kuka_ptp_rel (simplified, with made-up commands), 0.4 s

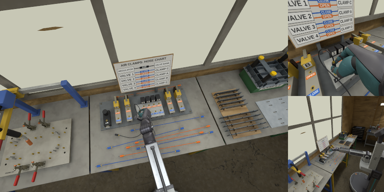R joints -5 88 206 -16 -36 76, 915 76 114, 50 45 -74, 67 -74 0, 0, tips 16 39 122, 16 63 122, 7 33 70, -8 29 64, -17 31 56. Torso joints 633. Base. Camera 493 103 1165, 47 -7 -88, -19 -98 -2

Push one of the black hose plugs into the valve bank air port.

PTP_REL {A1 -0.58, A2 -1.87, A3 -0.5, A4 -3.57, A5 0.96, A6 1.80}
SET_thumb({thumb_x -1.4, thumb_y -0.2, thumb_z 0.1})
